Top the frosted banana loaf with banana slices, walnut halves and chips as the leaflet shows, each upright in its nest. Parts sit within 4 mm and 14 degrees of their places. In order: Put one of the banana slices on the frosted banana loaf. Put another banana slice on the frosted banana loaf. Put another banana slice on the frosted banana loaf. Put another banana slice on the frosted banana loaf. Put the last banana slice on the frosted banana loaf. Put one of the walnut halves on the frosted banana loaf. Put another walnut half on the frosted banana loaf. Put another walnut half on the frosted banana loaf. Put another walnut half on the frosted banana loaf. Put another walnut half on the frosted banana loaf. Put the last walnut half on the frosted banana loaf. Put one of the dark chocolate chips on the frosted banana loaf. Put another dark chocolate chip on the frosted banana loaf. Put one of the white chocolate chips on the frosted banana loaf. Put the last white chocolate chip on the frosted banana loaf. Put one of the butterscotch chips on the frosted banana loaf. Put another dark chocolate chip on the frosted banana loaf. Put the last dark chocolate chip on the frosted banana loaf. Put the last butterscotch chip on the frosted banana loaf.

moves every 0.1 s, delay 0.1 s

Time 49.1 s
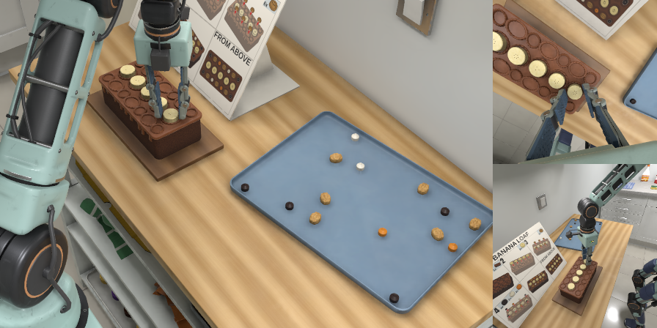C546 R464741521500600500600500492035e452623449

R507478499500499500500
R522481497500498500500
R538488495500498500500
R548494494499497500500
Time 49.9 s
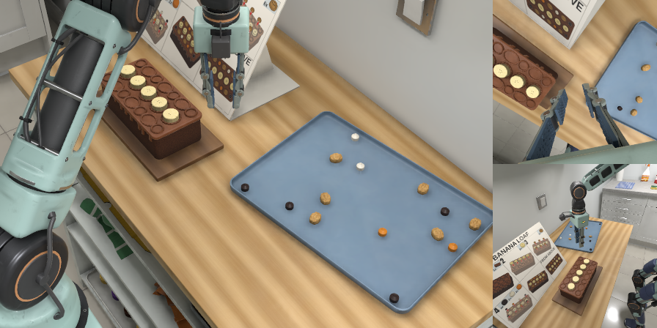C546 R493733517499600500600501499035e462623444

R552514494500495499500
R551515494500496499500
R552516493500496500500
R549517494501496500500
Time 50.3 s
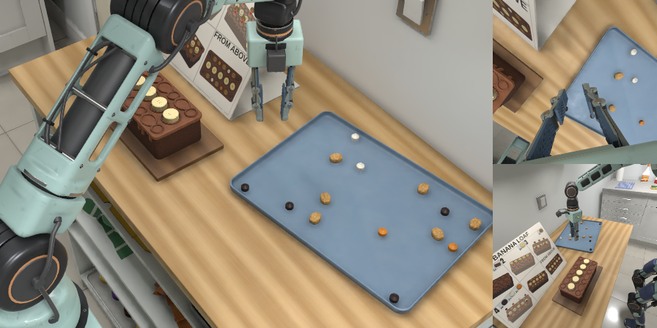C546 R516738514500600499600500506035e473632445

R549518494501496499500
R547518494500496499500
R542517495500497499500
R532517497501498499500
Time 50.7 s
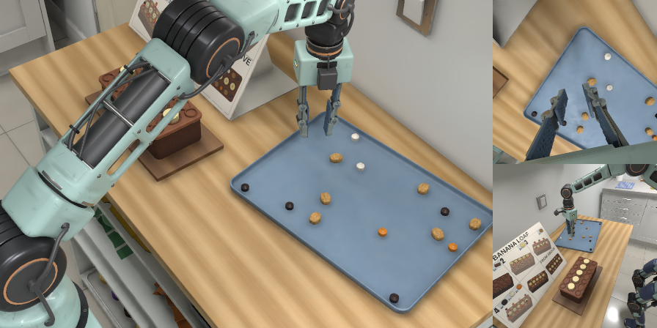C546 R537746511499600499599501512035e485645446

R523516498501498499500
R513513499
R506510499500499499500
R501505500
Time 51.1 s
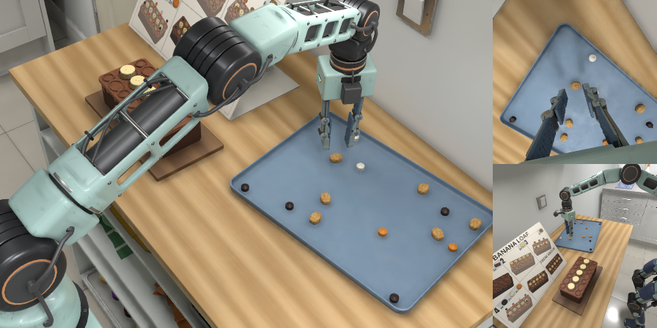C546 R546753510500600500599500515035e490655447

hold
hold
hold
R500504500500501500500
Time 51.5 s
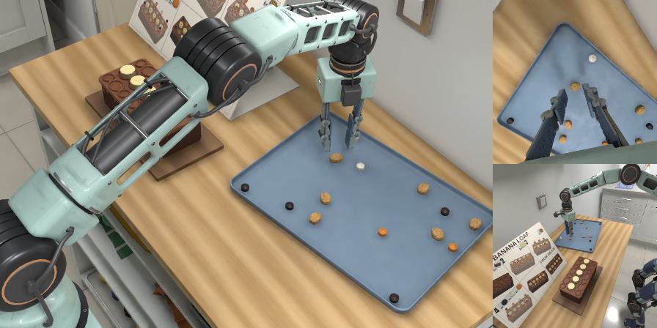C546 R546753510500600500599500515035e491655447

R500508500
R500512500500502500500
R500513501500503500500
R500513501
